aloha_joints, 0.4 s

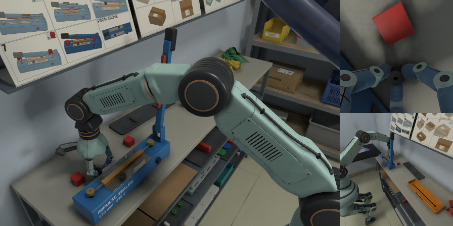R joints -15 37 69 -3 64 75, 570 159 865, 0 0 -100, 53 -85 0, 17, tips 0 -17 146, 14 8 146, -15 9 146. Torso joints 165. Base. Camera 51 498 1489, 47 -68 -57, -82 -58 1
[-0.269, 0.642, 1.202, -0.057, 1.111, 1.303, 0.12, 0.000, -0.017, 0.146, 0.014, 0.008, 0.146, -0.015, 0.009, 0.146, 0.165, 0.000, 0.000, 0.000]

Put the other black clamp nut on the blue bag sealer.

[-0.270, 0.629, 1.185, -0.057, 1.141, 1.302, 0.02, 0.000, -0.008, 0.143, 0.004, 0.002, 0.141, -0.005, 0.002, 0.141, 0.165, 0.000, 0.000, 0.000]
